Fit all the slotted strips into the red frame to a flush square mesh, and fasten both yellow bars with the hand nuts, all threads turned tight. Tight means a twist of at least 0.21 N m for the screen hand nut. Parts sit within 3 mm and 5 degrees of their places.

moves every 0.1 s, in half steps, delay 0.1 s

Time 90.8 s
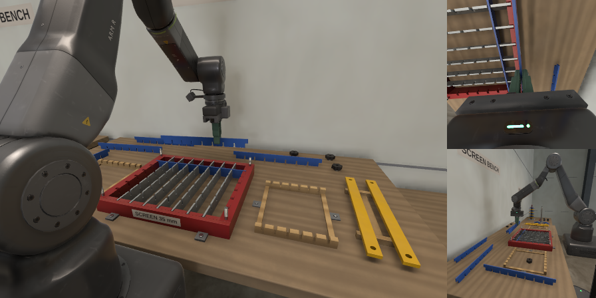C521 R490562413504600499530499595004e455439355

R478514398
R485528431
R491536460
R497534482
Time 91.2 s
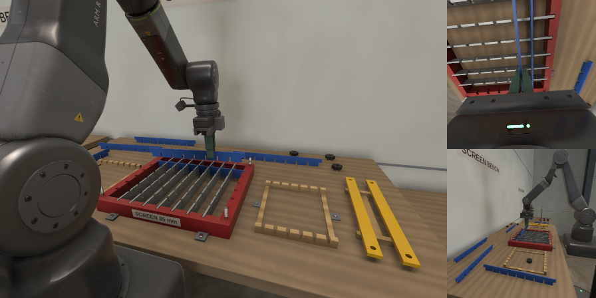C521 R486568397504600499530500595004e454436350

R497522495500500500500
R499510498
hold
hold
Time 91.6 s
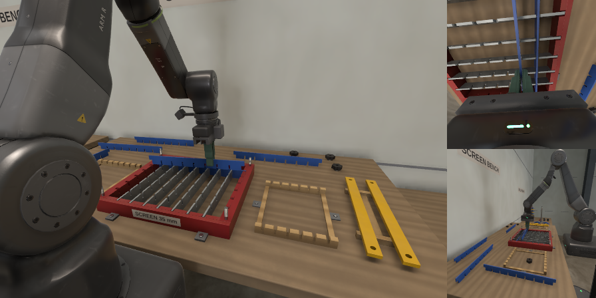C521 R486571397504600498530500595004e454438352

hold
R498500499
R498504499
R498514499
R499520498
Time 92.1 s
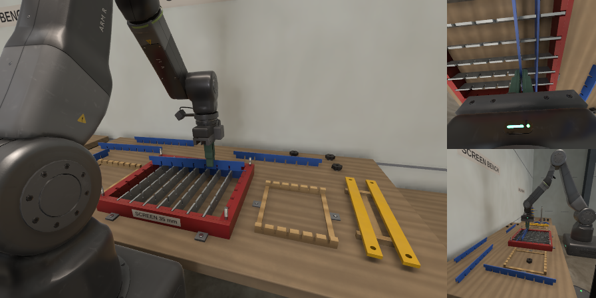C521 R486572397504600498530500595004e455439353

R499522498
R498518499
R494510500
R491504502501500502500
